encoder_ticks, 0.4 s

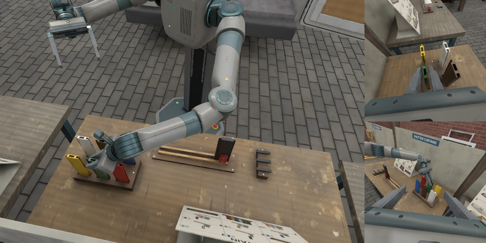R joints 62 41 -37 117 -97 66 -3, 637 -76 394, 40 79 -46, 90 -43 4, 128. L joints 75 33 -73 61 105 -56 135, 843 171 166, 33 -62 -71, -88 -48 1, 26. Torso joints 731. Base. Camera 947 687 955, -48 -38 -79, -64 77 1
2749,2509,1630,3374,943,2801,2018,128,2898,2425,1218,2739,3240,1408,3585,26,731,0,0,2048

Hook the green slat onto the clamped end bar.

2749,2509,1630,3374,943,2801,2018,128,2893,2426,1219,2739,3236,1414,3581,0,731,0,0,2048
